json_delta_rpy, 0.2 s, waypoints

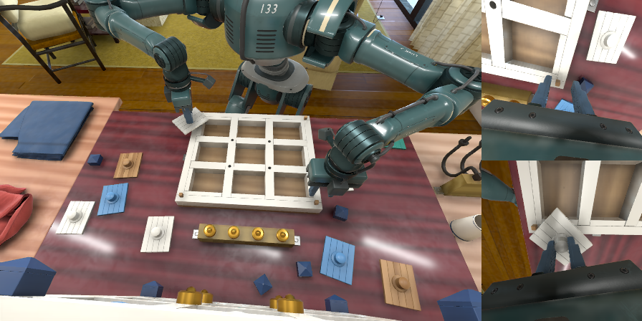R 382 -58 97, 0 -1 -100, 72 70 -1, 23. L 389 397 85, 0 -1 -100, -51 86 -1, 37. Base. Camera 691 362 599, -44 -32 -84, -56 83 -2

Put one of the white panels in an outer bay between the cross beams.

{"right": {"position": {"x": -31.1, "y": 51.9, "z": -0.4}, "rotation": {"roll": 0.4, "pitch": -0.3, "yaw": -15.5}, "grip": 0.00}, "left": {"position": {"x": 17.8, "y": 59.4, "z": -0.9}, "rotation": {"roll": 0.3, "pitch": -0.2, "yaw": -0.1}}}
